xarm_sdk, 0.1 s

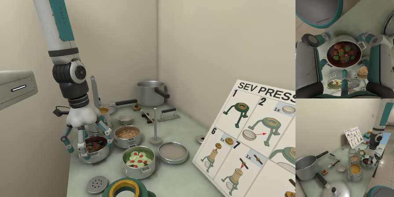R 320 184 52, 9 7 -99, 93 35 11, 118, tips 0 -69 147, 62 -20 147, 39 53 147, -40 54 147, -63 -21 147. Base. Camera 505 -295 373, 3 94 -33, 100 -4 -2
arm.set_servo_cartesian([319.8, 184.4, 52.1, 173.9, -2.2, 110.8])
arm.set_gripper_position(636)
arm.move_thumb(0.0, -68.6, 146.8)
arm.move_index(62.4, -19.9, 146.6)
arm.move_middle(38.6, 53.3, 146.7)
arm.move_ring(-39.7, 54.2, 146.9)
arm.move_little(-62.6, -20.5, 146.6)
base.move(0.0, 0.0, 0.0)

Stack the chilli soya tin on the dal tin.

arm.set_servo_cartesian([321.4, 183.0, 35.4, 172.9, -0.7, 110.8])
arm.move_thumb(0.0, -67.7, 146.8)
arm.move_index(64.4, -20.9, 146.6)
arm.move_middle(39.7, 53.8, 146.7)
arm.move_ring(-39.4, 54.3, 146.8)
arm.move_little(-63.2, -21.1, 146.6)
